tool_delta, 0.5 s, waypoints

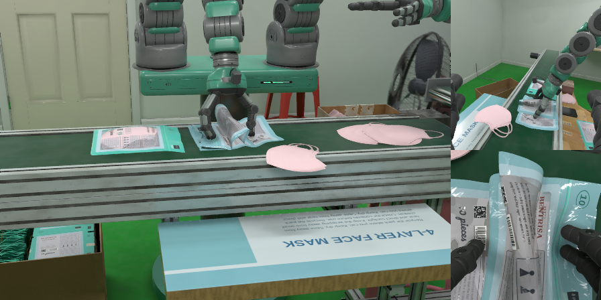R 16 397 1155, 7 94 -33, -94 -5 -33, 81, tips 0 -53 145, 12 45 147, -12 44 146. L 343 130 1229, -90 7 -43, -44 -6 90, 126, tips 0 75 145, 12 -74 147, -12 -74 147. Camera 1219, 1 36 93, 100 -2 0

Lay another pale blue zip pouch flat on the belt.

R499496502501500500520t500491500i500508500m500515500
